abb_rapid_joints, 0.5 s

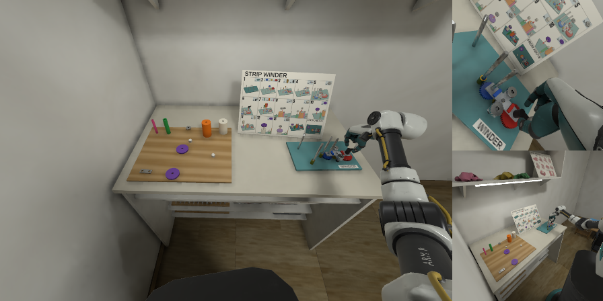R joints 40 47 61 46 -69 -29, 544 -615 73, 1 -15 -99, 100 8 0, 13, tips 15 27 124, 15 67 126, 7 43 73, -10 41 64, -22 39 59. Torso joints 317. Base. Head -8 43. Camera 101 -18 598, 68 -10 -72, -14 -99 0
MoveAbsJ [40.5,46.7,61.3,46.4,-68.8,-29.5], vmax, fine, tool0;
g_MoveTo 13.2;
Set_thumb [15.3,26.9,124.2];
Set_index [15.4,66.8,125.5];
Set_middle [6.7,43.3,73.1];
Set_ring [-9.9,40.8,63.7];
Set_little [-21.6,39.3,59.0];
Set_torso [317.3];
Set_base [0.0,0.0,0.0];
Set_head [-8.1,43.1];

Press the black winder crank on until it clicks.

MoveAbsJ [40.9,47.0,61.3,47.1,-69.6,-29.3], vmax, fine, tool0;
g_MoveTo 8.6;
Set_thumb [15.3,31.9,124.3];
Set_index [15.4,61.8,125.5];
Set_middle [6.6,43.2,74.4];
Set_ring [-9.9,39.8,65.8];
Set_little [-21.3,39.4,59.4];
Set_base [0.1,0.0,0.0];
